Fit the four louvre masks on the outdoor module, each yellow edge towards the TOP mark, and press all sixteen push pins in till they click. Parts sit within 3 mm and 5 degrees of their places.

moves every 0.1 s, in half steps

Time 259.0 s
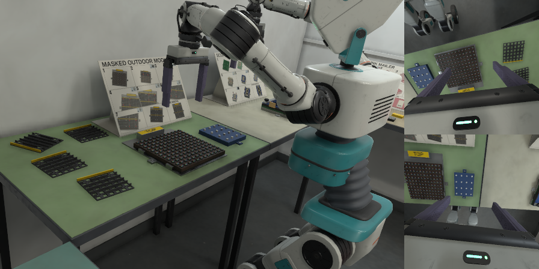C523 R556566598500600500570500571128e630512599 L501585509500600500430500429128e526522439

hold
B500500502
B500500508
B500500516
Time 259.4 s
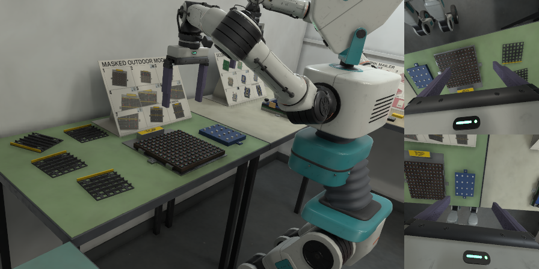C523 R554566597500600500569500572128e629512599 L501585507500600500431500428128e527522438

B500500523
L500500498 B500500531
L500500498 B500500538
R498500498 B500500545
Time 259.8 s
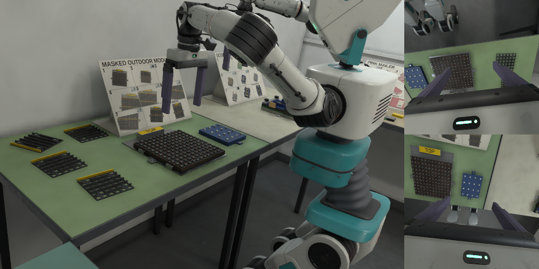C523 R545566588500600500561500579128e620512598 L501585493500600500439500421128e533522428

B500500551
B500500557
L500500498 B500500562
B500500567
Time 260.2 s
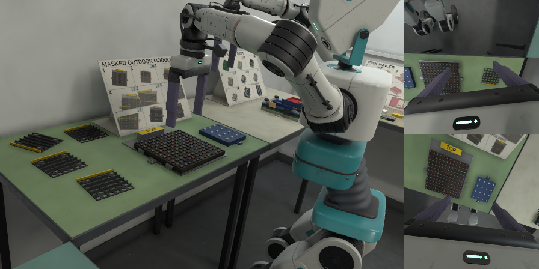C523 R531566570500600500546500589128e604512593 L505585469500600500454500411128e548522411

B500500571
B500500575
R500500498 B500500578
B500500580
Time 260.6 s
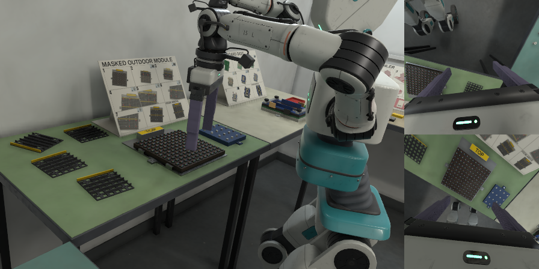C523 R518566543500600500524500597128e584512584 L517585439500600500476500403128e572522393

B500500580
B500500581
B500500581
B500500580
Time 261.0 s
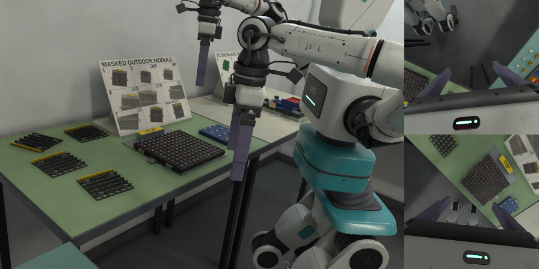C523 R512566513500600500499500600128e566512568 L537585412500600500501500400128e601522381

B500500578
B500500576
B500500573
B500500569
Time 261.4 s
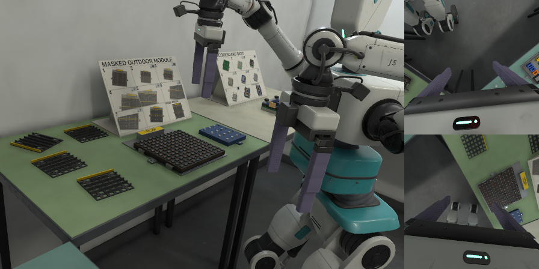C523 R513566484500600500476500597128e552512550 L561585392500600500524500403128e631522376

B500500565
B500500560
B500500554
B500500547
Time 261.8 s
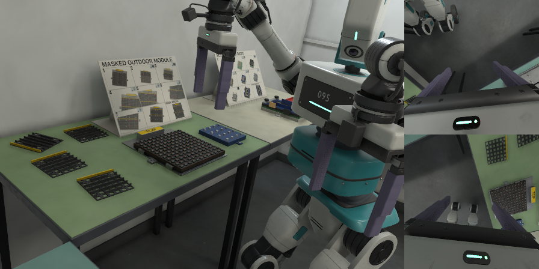C523 R519566463500600500459500591128e545512534 L582585380500600500541500409128e655522378

R498500502 B500500541
B500500534
L498500500 B500500527
B500500519
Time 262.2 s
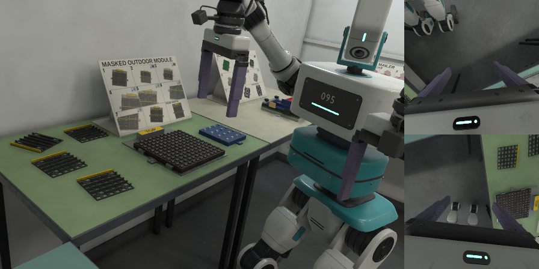C523 R523566452500600500450500587128e542512524 L594585376500600500550500413128e668522381

L498500502 B500500511
R500500502 B501500504
B507500501
B519500500
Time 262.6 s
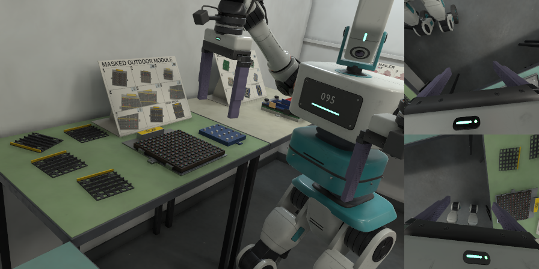C523 R522566450500600500449500586128e541512522 L594584374500600500551500414128e669522381

B532500500
B543500500
R496502499 B551500500
B557500500
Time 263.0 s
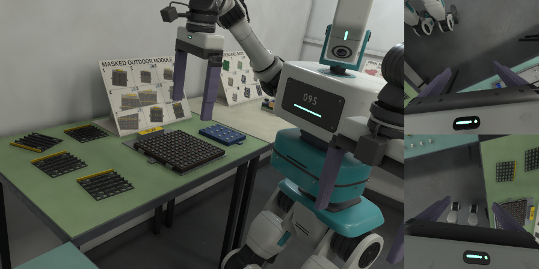C523 R505566440500600500449500586128e525512513 L577585364500600500551500414128e654522372

B561500500
B563500499
B561500499
B557500500
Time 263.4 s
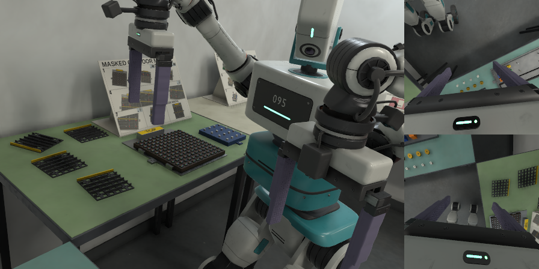C523 R481566426500600500449500586128e502512499 L552585350500600500551500414128e630522358

B550500500
B542500500
B531500500
B519500500
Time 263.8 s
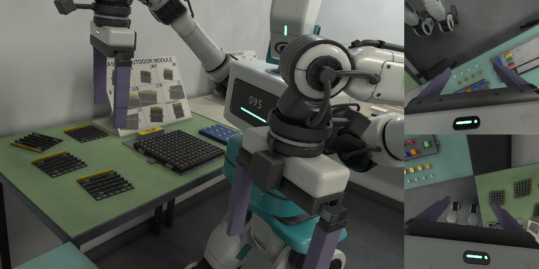C523 R466567417500600500449500586128e485512489 L538585341500600500551500414128e613522348

B507500499
B501500496
B500500490
B501500482
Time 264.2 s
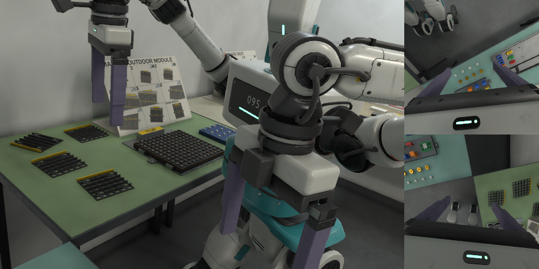C523 R464566419500600500451500587128e484512490 L535585342500600500549500413128e610522347

B503500474
L498500502 B503500467
R500500502 B504500460
R500500502 B504500454
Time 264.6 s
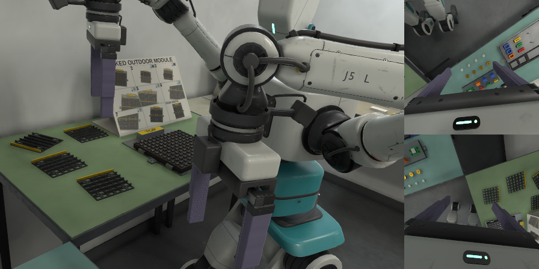C523 R458566431500600500461500592128e485512498 L519585347500600500539500408128e597522343

B504500448
L498500500 B505500442
R500500502 B505499437
B505499432
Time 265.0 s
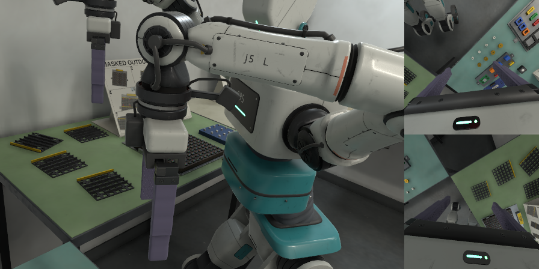C523 R451566453500600500478500598128e490512513 L495585359500600500521500402128e572521341

B505500428
B506500425
L500500500 B506500423
B506499420
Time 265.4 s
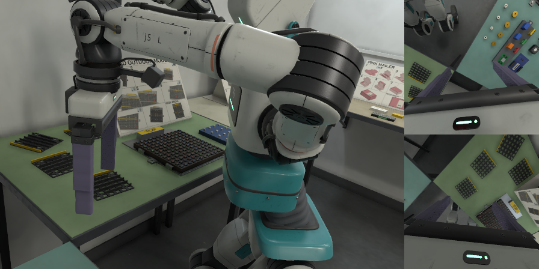C523 R449566482500600500502500600128e500512531 L469585380500600500498500400128e540521345

B506499419
B507500418
B507500418
R500500500 B506499419
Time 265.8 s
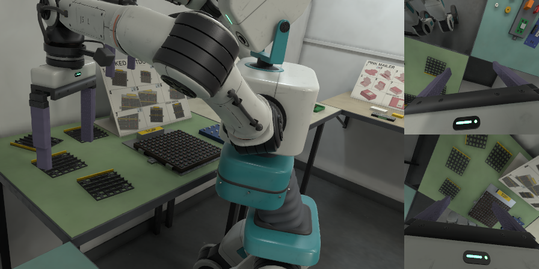C523 R453566513500600500527500596128e515512548 L448585409500600500473500404128e507521357

B506499421
B506500423
B506500426
B505500430
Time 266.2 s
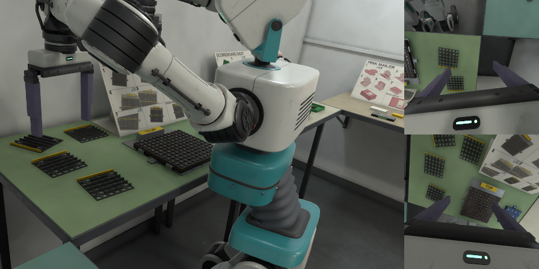C523 R464566539500600500549500587128e534512559 L435585440500600500451500413128e480521376

B505500434
B505499438
B505499443
R500500500 B504500449
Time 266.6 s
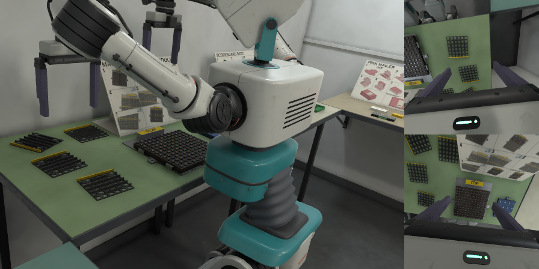C523 R478566559500600500564500577128e550512565 L430585466500600500436500423128e462521395

B503500456
B503500462
R498500498 L500500498 B502500469
B502500476
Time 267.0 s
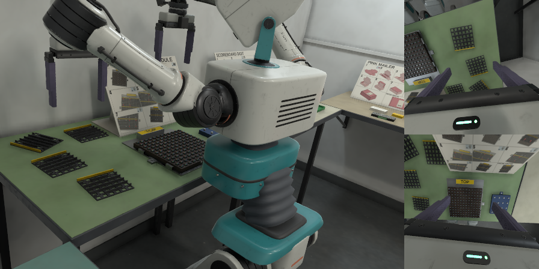C523 R487566568500600500572500569128e560512567 L429585481500600500428500431128e453521409

B501500483
L500500498 B501500491
hold
hold
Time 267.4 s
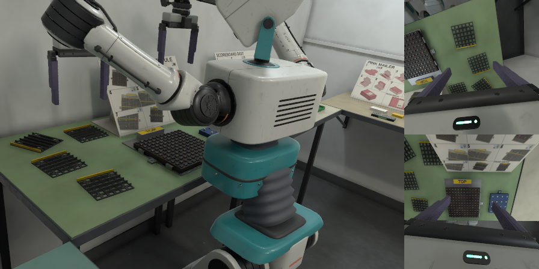C523 R489566570500600500574500567128e563512567 L430585484500600500426500433128e451522412

hold
L500500500
hold
R498500500
hold
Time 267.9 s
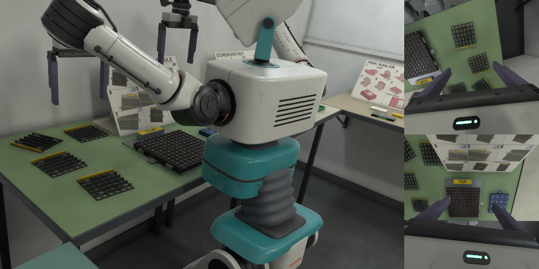C523 R489566570500600500574500567128e563512567 L429585484500600500426500433128e451522412

hold
hold
R512500522 L506516487500512500460
R527500547500502500500 L513532472500528500460
R539500571500504500500 L519550457500542500460
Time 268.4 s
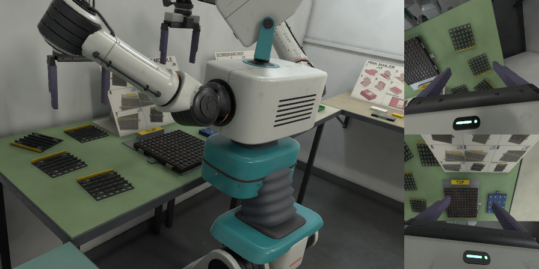C523 R491566575500600500574500567128e565513569 L431588481500600500419500441128e450525409

R548500587500504500500 L524562443500552500500
R551500594500504500500e539508531 L527568438500558500500
R551500594500506500500e534508526 L527570436498558500460
R551500594e529514523 L527570438498558500462
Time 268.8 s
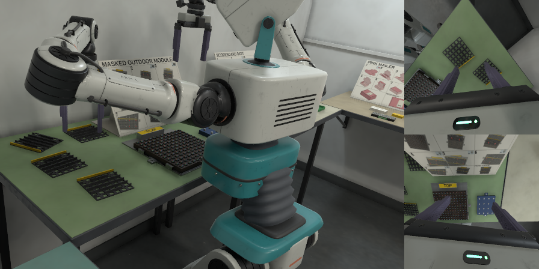C523 R502566595499600500577501564128e574515576 L437603468500600501402500480068e449548394

R553502594502504498500e521516522 L528572442498560500500e509672469
R549500592502506498500e515516519 L533574447498566500500e526650478
R547498585e507516517 L540574458496572499500e539592474
R538500565500502500500e502514512 L545560497496574501500e517502483
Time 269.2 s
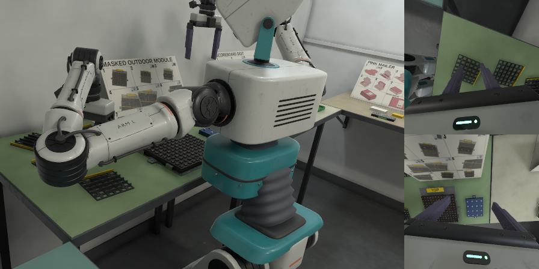C523 R513566615500600500579500562128e577519581 L444619457500600501405500530050e455580388

R525502545500502500500 L546548538498570502500e483434503
R514502527 L542546554498558500500e463408524
R506500513 L530546548498540500500e463406536
R501498504 L517540529500520498500e479440527
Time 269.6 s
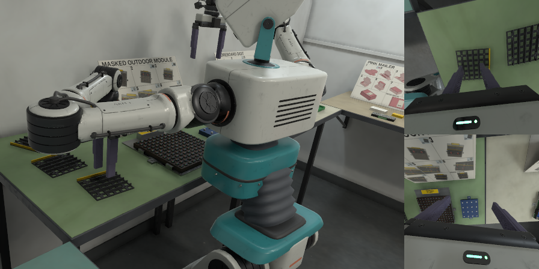C523 R517566622500600499579501561128e577521582 L453630467499600499427500568050e449562392

L506532511502508498500
L500522502
L500512500
L500506502
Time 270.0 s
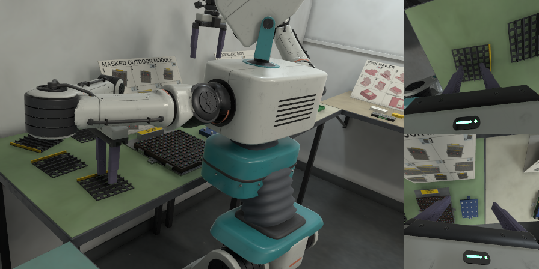C523 R517566622500600500579500561128e577521582 L454635468500600500429500571050e448560394

hold
hold
hold
L498512500
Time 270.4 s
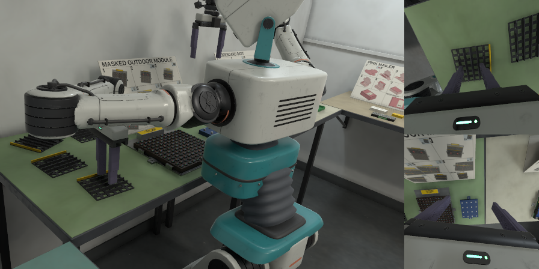C523 R517566622500600500579500561128e577521582 L454636468500600500429500571050e448560394

L498522500
L498520500500502500500
L498514500
hold
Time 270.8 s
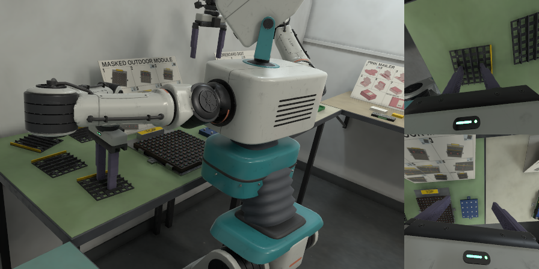C523 R517566622500600500579500561128e577521582 L453640468500600500430500571050e447559394

L500502500
L500500500500500500478
hold
hold
hold
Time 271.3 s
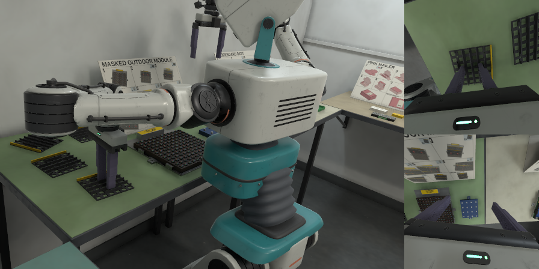C523 R517566622500600500579500561128e577521582 L453640468500600500430500571041e447559394

hold
hold
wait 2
L500482500
L500462500
